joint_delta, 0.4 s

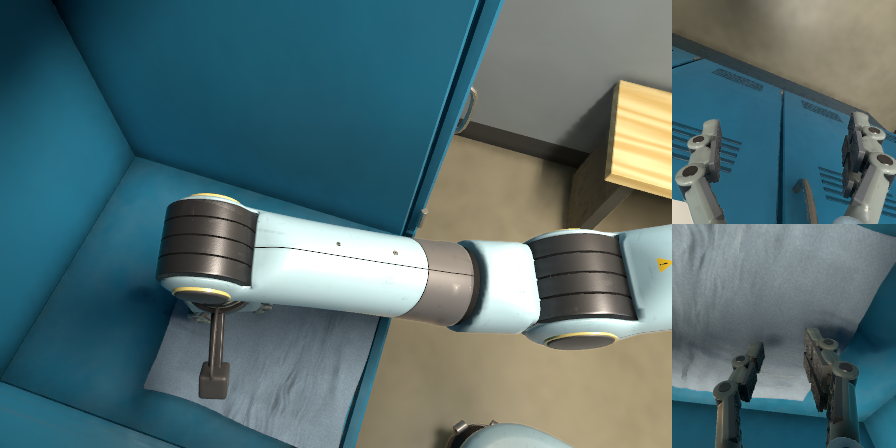R joints 52 4 58 -6 -106 85, 629 -309 1046, 5 -14 -99, 100 0 5, 40. L joints 23 0 77 0 -100 0, 501 241 879, 0 0 -100, 0 100 0, 104. Torso joints 583. Camera 540 -108 1636, -5 -46 -89, -100 4 3

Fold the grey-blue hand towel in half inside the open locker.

R608529297570577638500
